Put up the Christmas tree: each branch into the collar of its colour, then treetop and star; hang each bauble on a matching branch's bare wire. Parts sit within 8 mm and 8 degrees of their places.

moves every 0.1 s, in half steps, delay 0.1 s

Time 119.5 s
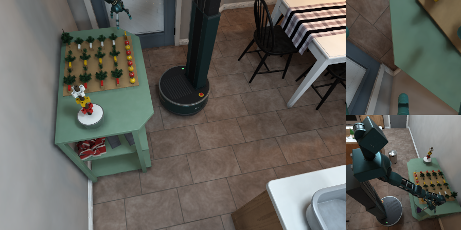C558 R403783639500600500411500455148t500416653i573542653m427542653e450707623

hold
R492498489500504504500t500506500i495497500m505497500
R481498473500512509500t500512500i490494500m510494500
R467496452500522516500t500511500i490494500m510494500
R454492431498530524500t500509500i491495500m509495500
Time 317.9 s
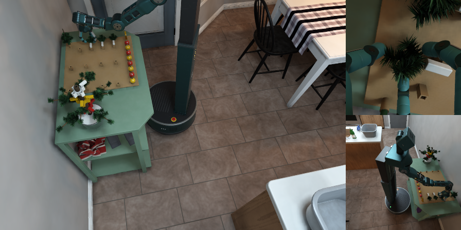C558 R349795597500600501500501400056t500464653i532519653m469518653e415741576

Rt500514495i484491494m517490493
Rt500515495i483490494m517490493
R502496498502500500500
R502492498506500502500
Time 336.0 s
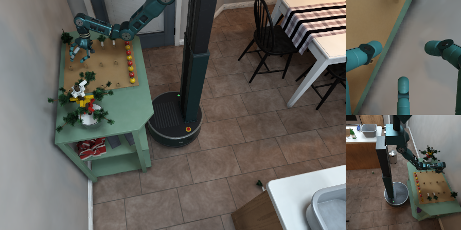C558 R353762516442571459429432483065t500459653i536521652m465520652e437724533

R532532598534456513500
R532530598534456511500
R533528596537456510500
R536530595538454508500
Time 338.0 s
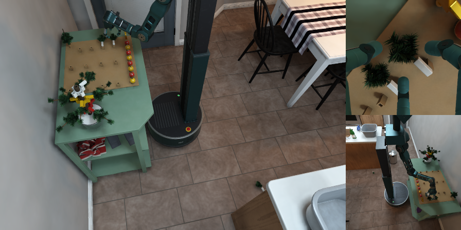C558 R392784603496598521540521411065t500459653i536521652m465520652e461738547

R497520503
R497538507
R496540509
R498536510
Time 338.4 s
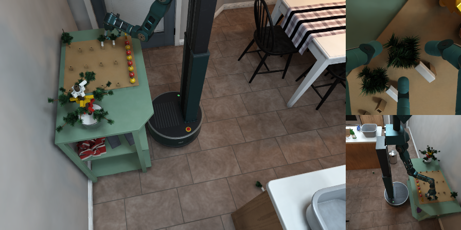C558 R392789604496598521540521411065t500459653i536521652m465520652e461738547

R499528506
R498520504
R499510502
hold
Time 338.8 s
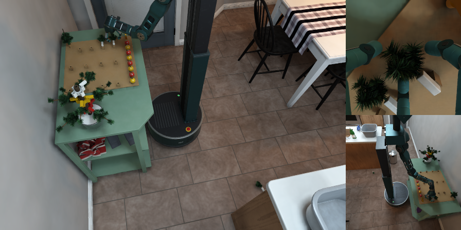C558 R391795606496598521540521411065t500459653i536521652m465520652e460737548

hold
Rt500503500i498499500m502499500
Rt500506500i496498500m504498500
Rm504498500
Rt500506500i496498500m504498500
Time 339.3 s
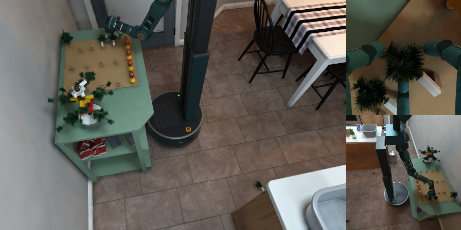C558 R391795606495598521540521411059t500463653i533519652m467519652e460737548

Rt500500499i496498500m504498500
Ri501500500m504497500
Rt500507498i495497498m506497498
Rt500513497i488493496m511493496
Rt500516496i482490494m516491494
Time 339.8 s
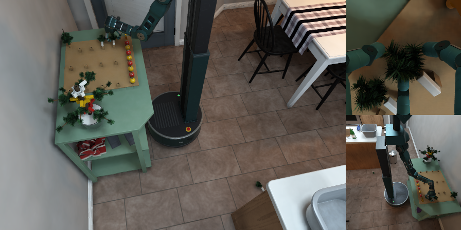C558 R391795606495598521540521411055t500464652i532519652m470517653e460738548

R501496498504500502500
R501492498506500501500
R502490496508500501500
R502490496
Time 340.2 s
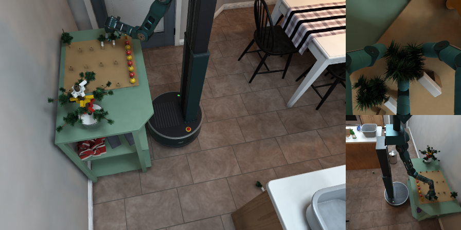C558 R391794606495597523540523411052t500466652i531518652m471517652e461738547

R501486498504500502500
R500484500
R500488500
hold
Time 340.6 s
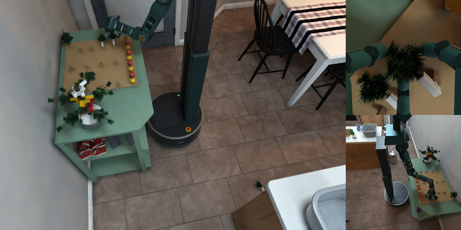C558 R392791605494596527540527412052t500466652i531518652m471517652e462739546

hold
hold
R500488500501498498500
R500476500
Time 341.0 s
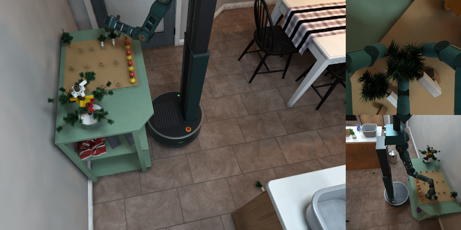C558 R392791605494596527540527412052t500466652i531518652m471517652e462739546

R502470501i484489494
R499468497499500502500i484489494
R488474483493506506500i484489494
R474484466485514513500i484489494
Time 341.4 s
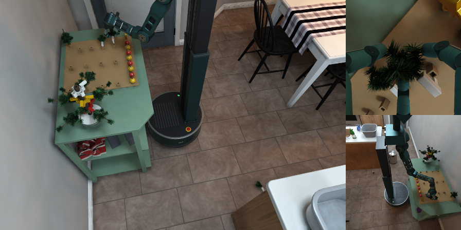C558 R391784605493596526540527412052t500466652i531518652m471517652e462739546

R459484446477522521500i484489494
R448482430469530525500i484489494
R442478421465534528500i484489494
R442476419464534525500i484489494
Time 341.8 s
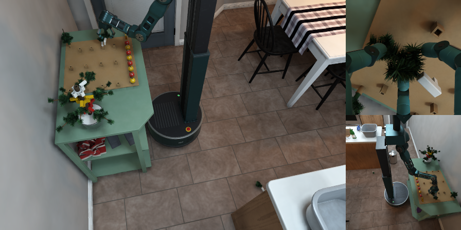C558 R381780592481598510519514403052t500466652i531518652m471517652e458737546

R444476420465532524500i484489494
R445476418463532523500i484488494
R446474416464532521500i484488494
R446472416466532517500i484488494
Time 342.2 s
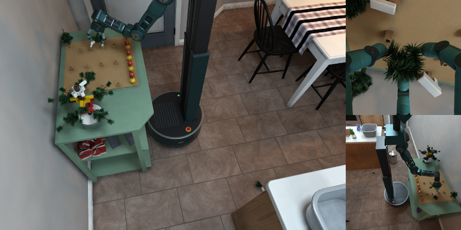C558 R368775573463592491493488401052t500466652i531518652m471517652e451734543

R449472415466532513500i484488494
R449470413466530513500i485488494
R451470414466530511500i485488494
R452468412467532509500i485488494
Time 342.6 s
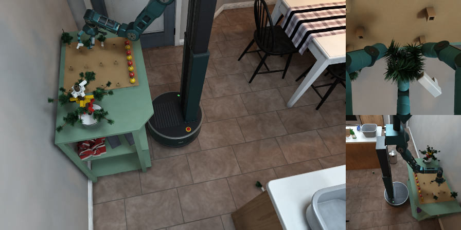C558 R357768554450584479473462411052t500466652i531518652m471517652e445730540

R454466413468534507500i485488494
R456464412469534506500i485488494
R461460412470534504500i485488494
R464458411471536502500i485488494
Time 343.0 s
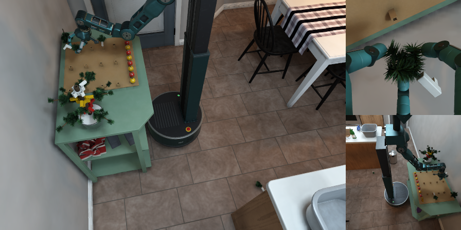C558 R346761534440576475455442432052t500466652i531518652m471517652e438725534

R466458410470538499500i485488494
R469456409470540498500i485487494
R473452409473540497500i485487494
R478450409474542495500i485487494
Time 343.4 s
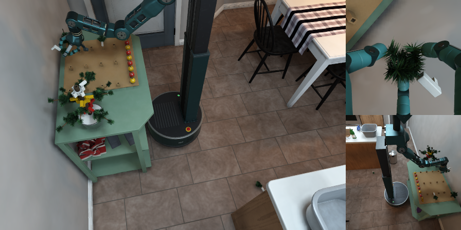C558 R339751514433571477439430462052t500466652i531518652m471517652e431718527

R484446409474542495500i485487494
R490446410476544494500i485487494
R497444411477544492500i485487494
R501442410477544492500i485487494
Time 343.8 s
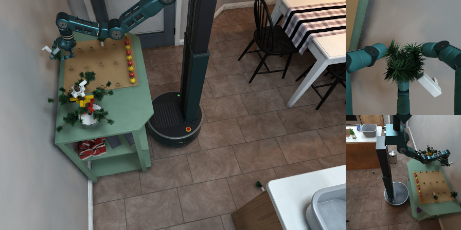C558 R336739494430571487429429497052t500466652i531518652m471517652e425709516

R507438413477544492500i485487494
R511438413476546489500i485487494
R517438415476544489500i485487494
R520436417478542490500i485487494
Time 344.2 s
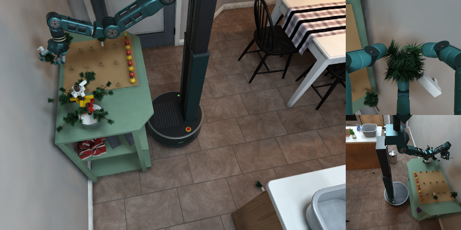C558 R338726475433574498429437533052t500466652i531518652m471517652e422698505

R523434420476542489500i485487494
R525434421476544491500i485487494
R528434423474544490500i485487494
R530434424472542489500i485487494
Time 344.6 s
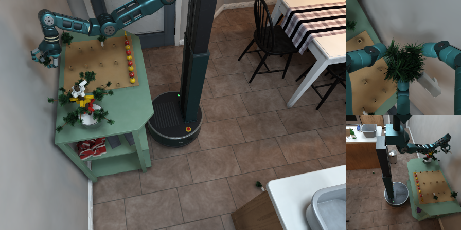C558 R343712457440580506441451565052t500466652i531518652m471517652e421686494

R534434425471542487500i485486494
R536434426469544486500i485486494
R538432427467544485500i485486494m514492495
R539434430468544483500i485486494
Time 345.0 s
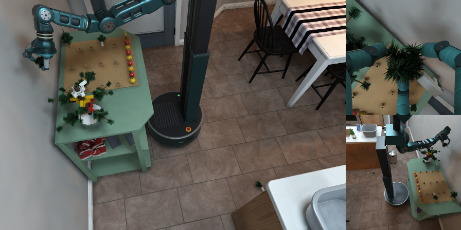C558 R351698441450586505464473589052t500466652i531518652m471517652e423674486

R540434430465546480500i485486494
R542434431464546477500i485486494
R541434433463546475500i485486494
R543434434463546475500i485486494
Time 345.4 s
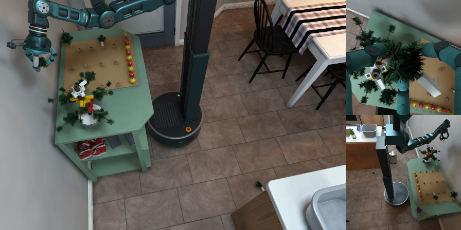C558 R360683425465594497495502600052t500466652i531518652m471517652e426663480

R542438438464544473500i485486494
R537444442466538474500i485486494
R528458458474528479500i485486494
R517472473482518485500i485486494
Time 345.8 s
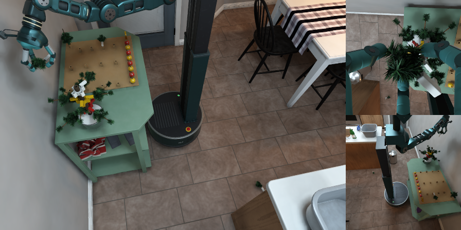C558 R369670411480596480528525593052t500466652i531518652m471517652e429652476

R508486486491508491500i485486494
Ri485486494
Ri485486494
R499502502499500502500i485486494
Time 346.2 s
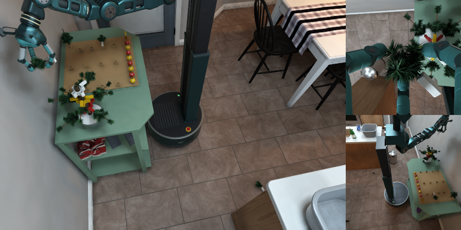C558 R371668408484596476534528590052t500466652i531518652m471517652e430650476

Ri485486494
Ri485485494m513493495
Ri485485494m513493495
R500506500i485485493m513493495
R500516500i485485493m513493495e500512500
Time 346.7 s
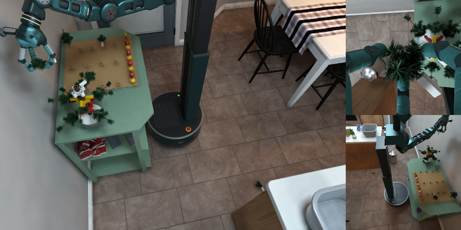C558 R371668408484596475534529589052t500466652i531518652m471517652e430651475

R500530500i485485493e502524501
R500540500i486486494e500536500
R500548500i486486494e500548500
R500556500i486486494e498560499
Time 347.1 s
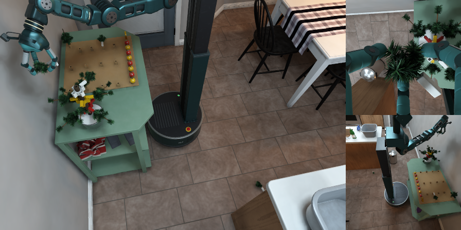C558 R371674408484596476534529589052t500466652i531518652m471517652e430657476

R500558500i485485494e498560499
R500548500t501514496i485485494e500548500
R501546503t501514496i485485493e500544500
R501542503t501514496i485485493m511494496e500542500
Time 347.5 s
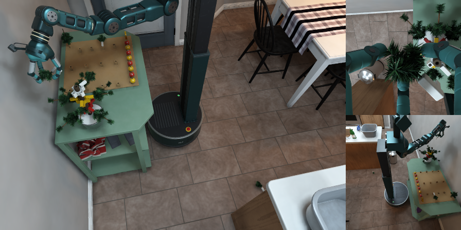C558 R371686408484596476534529589051t500466652i530518652m472516651e430669475

R500544500t501514496i485485494e500544500
R500544500t501514496i486485494e500544500
R500546500t501514496i486485494m511494497e500544500
R500546500t501514496i486485494e500544500
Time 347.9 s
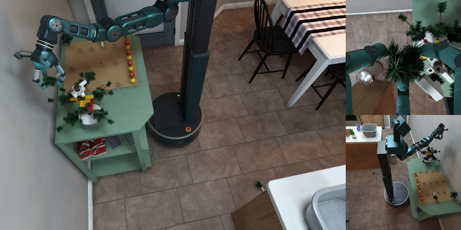C558 R371696408484596475534529589051t500466652i530518651m472516651e430679475

R502542501t501514496i486485494e500540500
R502540501t501514496i486485494e500540500
R500534500t501514496i486485494e502532501
R500526500t501514496i486485494e500522500
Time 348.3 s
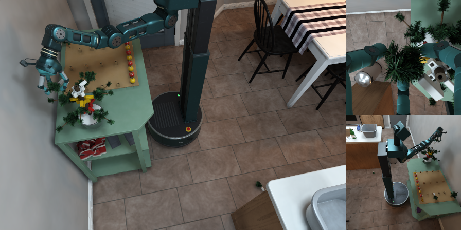C558 R371706408484596476534529589051t500466652i530518651m472516652e430689475

R500512500t501514496i486485494m510494497
Rt501514496i486484494
Rt501514496i486484494
Rt501514496i486484494
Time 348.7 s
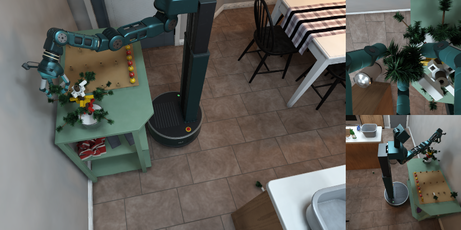C558 R371709408484596475534529589051t500466652i530517651m472516652e430692475

Rt501514496i486484494
R499502502t501514496i487484494
R501516503501500498500t501514496i487484494m509494497
R502536501t501514496i486484494
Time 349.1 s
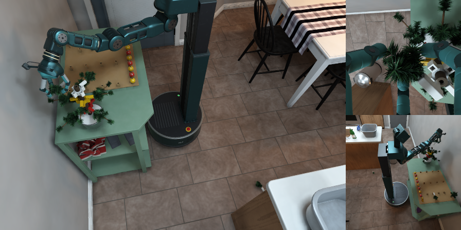C558 R371709408484596475534529589051t500466652i530518651m472516652e430692475

R502548501t501514496i486484494
R502546501500502500500t501514496i486484494
R501530503t501514496i487484494m509494497
R502512501t501514496i487484494m509494497
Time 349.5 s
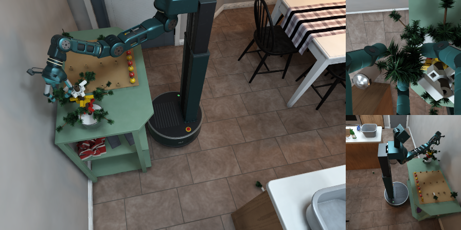C558 R371719409484596476535528589051t500466652i530517651m472516652e429702475

Rt501514496i486484494m509494497
Rt501514496i486484494m509494497
Rt501514496i487484494m509494497
R500502500t501514496i487484494m509494497
R499502502497500501500t501514496i486484494m509494497
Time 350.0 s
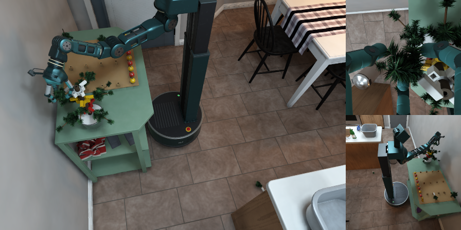C558 R372719409484596476535528589051t500466652i530517651m472516652e429704475

R499504502494502504500t501514496i486484494m509494497
R500504500492502503500t501514496i487484494m509494497
R502502501495502502500t501514496i487484494m509494497
R500502500495502502500t501514496i487484494m509494497
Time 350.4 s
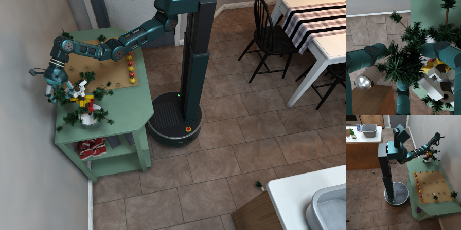C558 R371720409482594472535532588051t500466652i530517651m472516652e429709475

R500504500495500502500t501514496i486484494m509494497
R500506500t501514496i486484494m509494497
R500510500499500502500t501514496i487484494m509494497
R500514500t501514496i487484494m509494497
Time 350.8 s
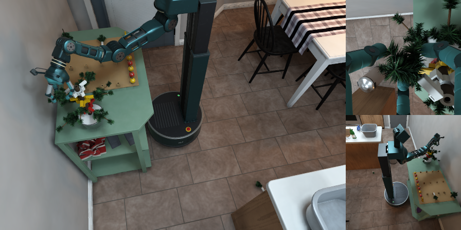C558 R371721409481593470535535587051t500466652i530517651m472516652e429712476

R500518500t501514496i487484494m509494497
R500520500501500498500t501514496i486484494m509494497
R500524500503500497500t501514496i486484494m509494497
R498524499t501514496i486484494m509494497
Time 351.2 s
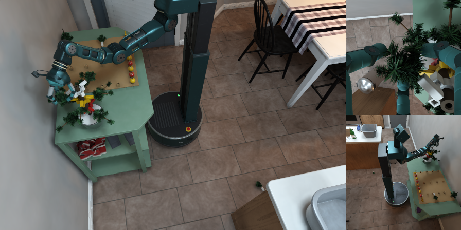C558 R372725408481593470536535587051t500466652i530517651m472516652e430715476

R500518500t501514496i486484494m509494497
Rt501514496i487484494m509494497
R500500500t501514496i487484494m509493497
Rt501515496i487484494m509493497
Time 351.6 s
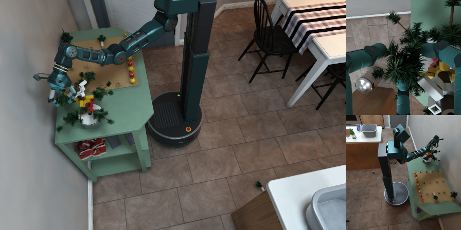C558 R371728408481594471536534587051t500466652i530517651m472516652e430717476

Rt501514496i486487494m508494497
Rt500507498i494493498m504497499
Rt500499500i500500501m500500501
Rt500499500i501500500m499500500
Rt500498500i501501500m499501500
Ri501501499m498501499
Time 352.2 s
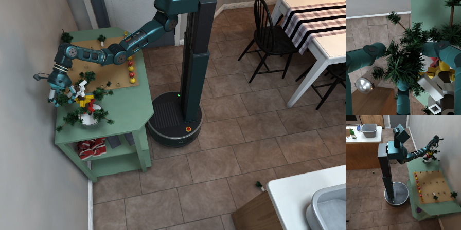C558 R371728408481594471536534587054t500464653i532518652m471517652e430717476

Rt500497500i502501500m497502500
Ri502501500
Rm498501500
Rm498501500
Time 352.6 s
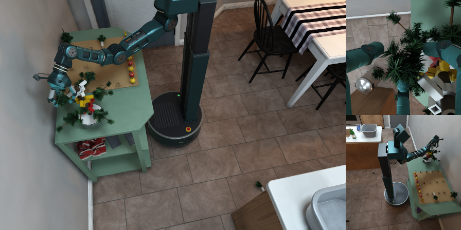C558 R371728408481594471536534587060t500461653i534520652m468518652e430717476

Rm498501500
R501494503
R504484506
R505472509m499501501
R506464511
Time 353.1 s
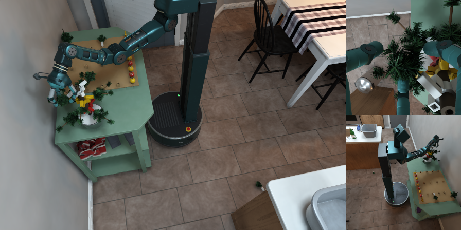C558 R372727409481594471536534587062t500461653i534520652m466519652e430716476

R506466511
R507474510
R504482506
hold
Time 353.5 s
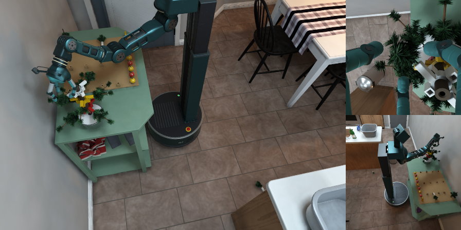C558 R373720411481594471536534587063t500461653i534520652m465520653e429713476

hold
R499500502501502498500i500500501
R490496517498506495500t500498500i502501501m499501500
R478492538494508493500
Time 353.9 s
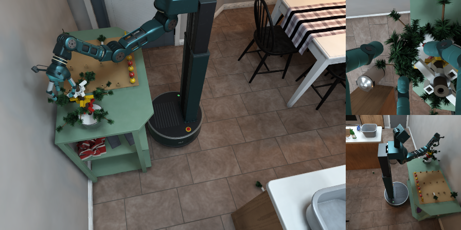C558 R373719412482594471536534587063t500461653i534520652m465520653e429712476

R468496565494512489500
R463504586497514483500
R467512597499510482500
R473518598503508484500
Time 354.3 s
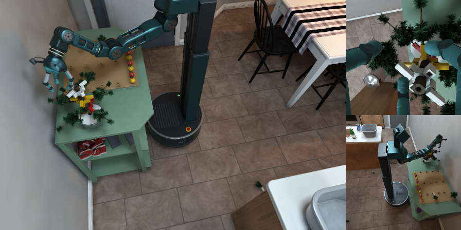C558 R367718424487594469547533582066t500459653i536521653m464521653e424714484

R480526598506508483500
R484530598507506484500
R487532597509504484500
R488534598511502485500
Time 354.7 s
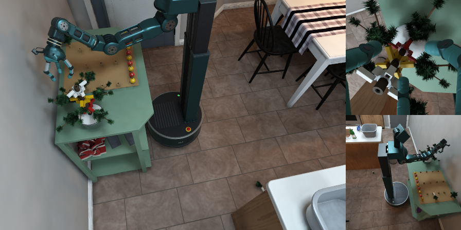C558 R363724446497596473555524580066t500459653i536521653m464521653e418717496

R490536599510502487500
R494536596508502486500
R496538595508504486500
R496538595509504489500
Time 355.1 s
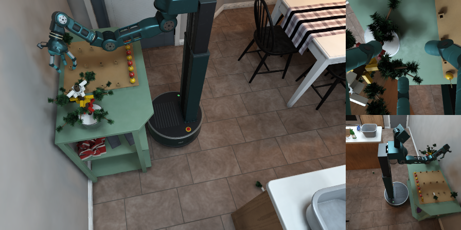C558 R361732468507598479558513580066t500459653i536521653m464521653e414721508

R497538598509502491500
R499538598507502490500
R499538598506504492500
R500538597505506494500
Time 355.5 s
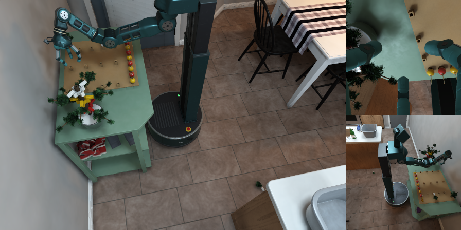C558 R361740489514598485561504579066t500459653i536521653m464521653e413727519

R501538595505506494500
R503538596505506494500
R504540598506506496500
R505538599505506498500
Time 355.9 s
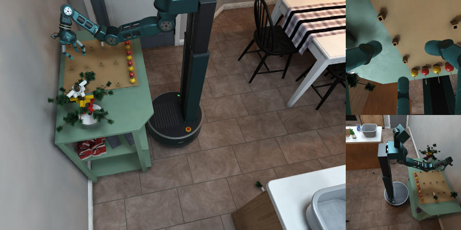C558 R361748511519597487564498577066t500459653i536521653m464521653e414732531

R506538597504506500500
R507538596504506502500
R509538596503506503500
R509536596505506504500
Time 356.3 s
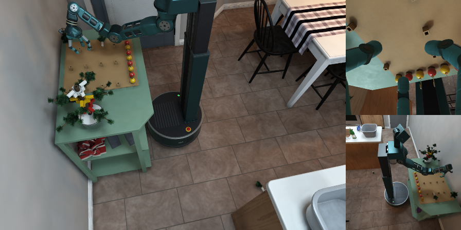C558 R362757532518598489568495573066t500459653i536521653m464521653e417737543

R511536597505508504500
R511536597506508507500
R512536595507506510500
R513536596507506510500
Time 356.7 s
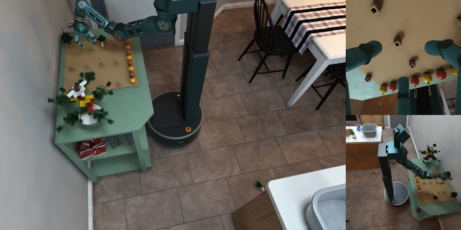C558 R364765554514599491572496569066t500459653i536521653m464521653e422743554

R513538596508508512500
R515538597508508512500
R516536595509508513500
R517536593510508516500
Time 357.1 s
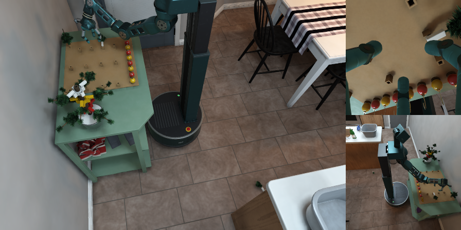C558 R367773576505600496576499565066t500459653i536521653m464521653e429748563

R517536589510508516500
R516534580509508513500
R514526561508508510500
R510520540506506507500
